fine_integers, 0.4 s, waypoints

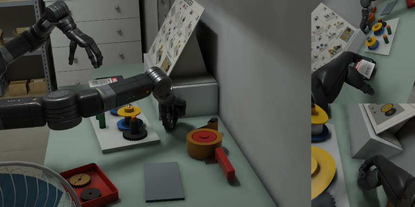R 717 -136 877, -1 0 -100, 62 79 0, 21, tips 15 27 124, 24 62 126, 7 64 125, -10 40 61, -21 40 55. L 454 196 1018, 0 0 -100, -81 58 0, 96, tips 15 13 123, 21 -106 124, 4 -106 126, -12 -107 122, -28 -104 102. Base. Camera 442 -1449 1537, 16 90 -40, 98 -19 -4
71700,-13563,87727,-10255,-29635,18,2098,1478,2720,12406,2425,6230,12590,674,6407,12550,-969,3994,6085,-2073,3969,5520,45443,19579,101806,14351,-27887,20,9600,1457,1286,12275,2125,-10593,12414,377,-10586,12575,-1217,-10718,12186,-2820,-10394,10249,0,0,0

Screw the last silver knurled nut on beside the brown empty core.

69501,-13217,93099,-8282,-30301,-37,630,1603,3808,12154,2304,5571,12410,575,5909,12351,-967,4038,5747,-2103,4038,5238,45416,19574,101834,14352,-27890,26,9600,1461,1293,12299,2120,-10590,12419,385,-10564,12565,-1211,-10715,12189,-2815,-10415,10248,-12,9,-1
